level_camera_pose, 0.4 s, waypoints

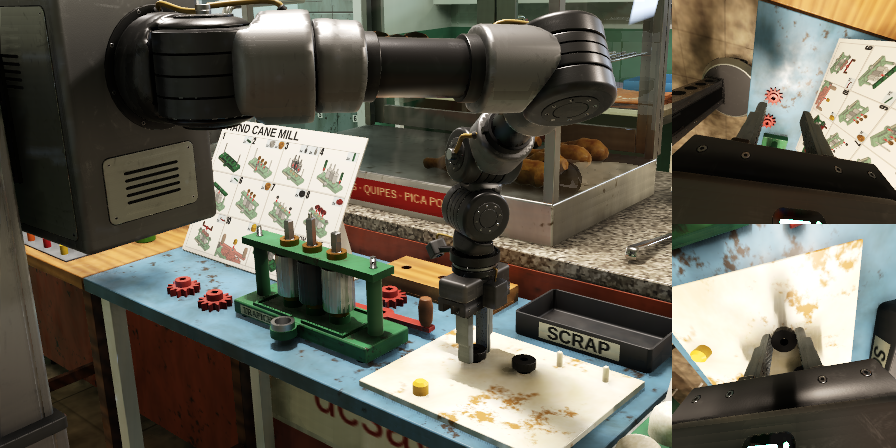R 176 529 1062, 0 100 0, 70 0 72, 33. L -346 316 1467, 0 100 0, 69 0 72, 48. Base. Camera 557, -1 30 95, 100 5 0
R544632515500600500570500572033 L414579617500600500569500572048 B500500500

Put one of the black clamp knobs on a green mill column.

R526600529500600500570500572000
